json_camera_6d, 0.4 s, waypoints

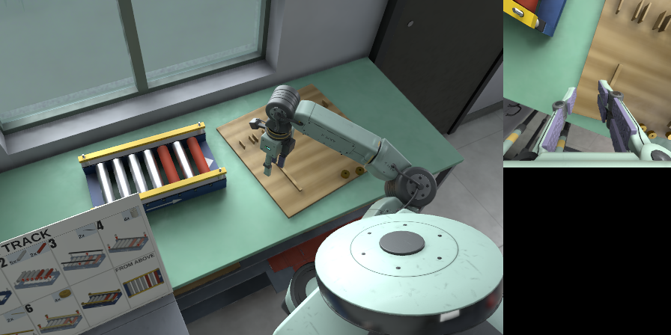R 60 -7 1203, -6 58 81, 60 -63 49, 37. Base. Camera 1083, 5 -58 -81
{"arm": {"position": [0.060, -0.007, 1.203], "rotation": [-0.795, -0.518, 0.314, 0.603, -0.627, 0.493], "gripper": 0.037}, "base": [0.000, 0.000, 0.000]}

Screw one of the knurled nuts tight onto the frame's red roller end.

{"arm": {"position": [0.114, -0.011, 1.213], "rotation": [-0.982, -0.179, 0.057, 0.178, -0.792, 0.584], "gripper": 0.037}, "base": [0.000, 0.000, 0.000]}
